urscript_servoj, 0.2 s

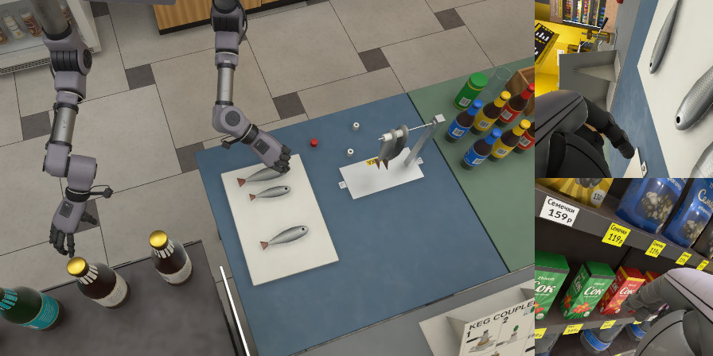R joints 3 -3 80 153 38 -141, 526 -173 45, 21 -1 -98, 89 -40 20, 96, tips 15 -12 123, 26 105 124, 5 106 125, -16 106 122, -40 102 103. L joints -26 0 92 -69 -60 52, 266 415 96, -23 65 -72, -86 -48 -16, 23, tips 15 -20 124, 23 -73 125, 5 -43 74, -11 -40 66, -27 -38 60. Torso joints 629. Base. Camera 913 346 1340, -42 1 -91, -4 100 3
servoj([0.0467, -0.0539, 1.3927, 2.6625, 0.6660, -2.4612]) # right
rq_move(0) # right
set_thumb([0.015, -0.012, 0.123]) # right
set_index([0.026, 0.105, 0.124]) # right
set_middle([0.005, 0.106, 0.125]) # right
set_ring([-0.016, 0.106, 0.122]) # right
set_little([-0.040, 0.102, 0.103]) # right
servoj([-0.4464, 0.0071, 1.6057, -1.2022, -1.0452, 0.9119]) # left
rq_move(195) # left
set_thumb([0.015, -0.020, 0.124]) # left
set_index([0.023, -0.073, 0.125]) # left
set_middle([0.005, -0.043, 0.074]) # left
set_ring([-0.011, -0.040, 0.066]) # left
set_little([-0.027, -0.038, 0.060]) # left
set_torso([0.629])
set_base([0.000, 0.000, 0.0000])

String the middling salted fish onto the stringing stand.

servoj([-0.4746, 0.0133, 1.6215, -1.1043, -0.9721, 0.9589]) # left
rq_move(196) # left
set_index([0.023, -0.072, 0.125]) # left
set_base([0.000, 0.000, 0.0001])
